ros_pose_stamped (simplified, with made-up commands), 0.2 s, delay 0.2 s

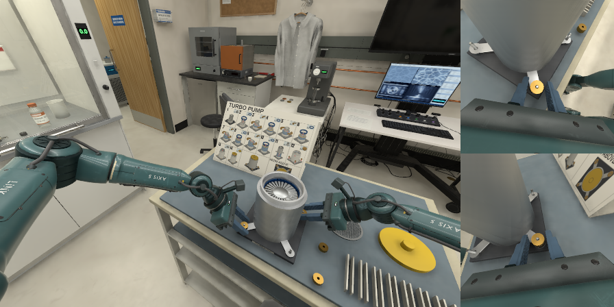R 533 -152 53, 26 75 -61, 95 -31 1, 34. L 446 39 51, 3 -63 -77, -100 -3 -1, 34. Base. Head 11 34. Camera 116 18 550, 81 16 -57, 20 -98 0
right_pose: {position: {x: 0.5334, y: -0.1523, z: 0.0532}, orientation: {x: -0.725, y: -0.527, z: -0.362, w: 0.256}}
right_gripper: {position: 0.0336}
left_pose: {position: {x: 0.4464, y: 0.0391, z: 0.0506}, orientation: {x: 0.676, y: -0.656, z: 0.246, w: 0.230}}
left_gripper: {position: 0.0339}
base: {forward: 0.0000, left: 0.0000, turn_left: 0.000}
head: {pan: 0.200, tilt: 0.601}

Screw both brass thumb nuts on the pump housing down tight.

right_pose: {position: {x: 0.5352, y: -0.1528, z: 0.0518}, orientation: {x: -0.676, y: -0.588, z: -0.338, w: 0.287}}
left_pose: {position: {x: 0.4481, y: 0.0396, z: 0.0514}, orientation: {x: 0.731, y: -0.593, z: 0.266, w: 0.207}}
base: {forward: 0.0001, left: 0.0000, turn_left: 0.000}
